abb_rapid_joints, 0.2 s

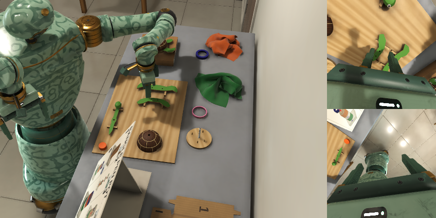R joints 145 44 -87 114 -102 131 -153, 431 -180 234, 0 0 -100, 0 -100 0, 110. L joints 105 67 -70 130 146 -130 -9, 436 280 71, -1 0 -100, -87 49 1, 39. Torso joints 138. Base. Camera 1206 -338 1047, -50 45 -74, 68 74 0
T_ROB_R: MoveAbsJ [145.5,44.5,-87.1,114.1,-101.8,130.8,-152.7], vmax, fine, tool0;
T_ROB_R: g_MoveTo 110.0;
T_ROB_L: MoveAbsJ [104.7,66.9,-70.2,129.9,145.7,-129.6,-9.1], vmax, fine, tool0;
T_ROB_L: g_MoveTo 39.3;
Set_torso [138.2];
Set_base [0.0,0.0,0.0];

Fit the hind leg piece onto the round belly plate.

T_ROB_L: MoveAbsJ [98.7,67.5,-69.5,131.2,138.4,-125.6,-12.1], vmax, fine, tool0;
Set_base [-0.1,0.3,0.0];
